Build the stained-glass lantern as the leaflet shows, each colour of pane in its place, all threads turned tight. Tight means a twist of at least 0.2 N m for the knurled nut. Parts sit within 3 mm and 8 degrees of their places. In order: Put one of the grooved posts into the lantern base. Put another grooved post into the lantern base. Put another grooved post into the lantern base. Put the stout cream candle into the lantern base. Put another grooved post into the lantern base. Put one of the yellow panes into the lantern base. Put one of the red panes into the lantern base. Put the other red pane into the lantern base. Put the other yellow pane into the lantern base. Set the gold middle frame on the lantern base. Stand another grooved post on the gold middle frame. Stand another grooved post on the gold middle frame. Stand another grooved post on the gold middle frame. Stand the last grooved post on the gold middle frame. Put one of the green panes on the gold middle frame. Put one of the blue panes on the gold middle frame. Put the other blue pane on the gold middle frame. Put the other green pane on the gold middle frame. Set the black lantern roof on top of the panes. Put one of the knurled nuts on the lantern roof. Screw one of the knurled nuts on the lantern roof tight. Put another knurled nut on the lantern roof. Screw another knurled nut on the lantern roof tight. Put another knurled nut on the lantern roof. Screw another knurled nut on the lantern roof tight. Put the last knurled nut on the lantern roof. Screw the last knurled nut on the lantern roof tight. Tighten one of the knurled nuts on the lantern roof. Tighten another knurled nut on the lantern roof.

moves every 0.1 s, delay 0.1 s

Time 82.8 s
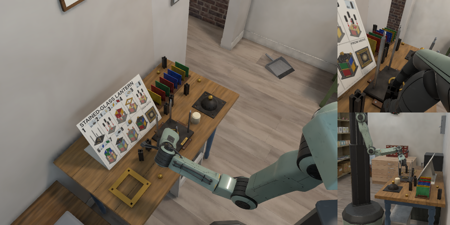C553 R494789432473591531547485587008t519536648i521574650m508554576r487551568e577749350

hold
R500499500
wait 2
R501494500
R501487500
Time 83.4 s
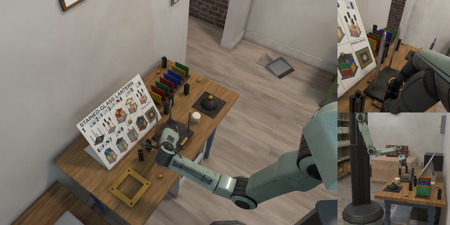C553 R494789432473591531547485587008t519536648i521574650m508554576r487552567e577749350

R500476500500502501500
R500466500
R499457500500502500500
R499451500499503500500
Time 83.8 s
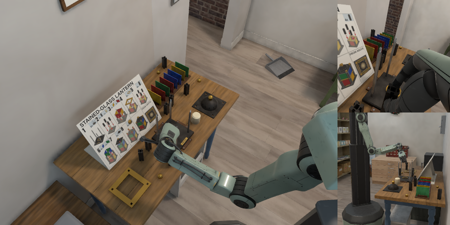C553 R494777432473591531549485586008t519536648i521574650m508554576r487552567e575749351

R500448500499504500500
R501447501500503500500
R508450502500503500500
R518454504499504500500
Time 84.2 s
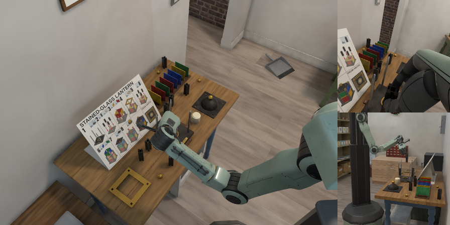C553 R494754432474591532553486584008t519536648i521574650m508554576r487552567e568746354

R529464507499504500500
R537476510499503500500
R534492509500503500500
R526504507500503500500
